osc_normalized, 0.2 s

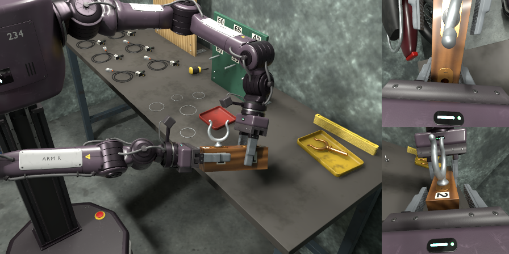R 496 381 154, 39 90 -19, 83 -25 51, 75. L 528 442 128, 35 -47 -81, -82 26 -51, 45. Camera 1037 -103 810, -64 46 -61, 59 81 0

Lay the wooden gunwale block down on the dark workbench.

[-0.023, -0.049, 0.010, 0.000, 0.000, 0.000, -0.36, 0.000, 0.000, 0.000, 0.000, 0.000, 0.000, 0.46]
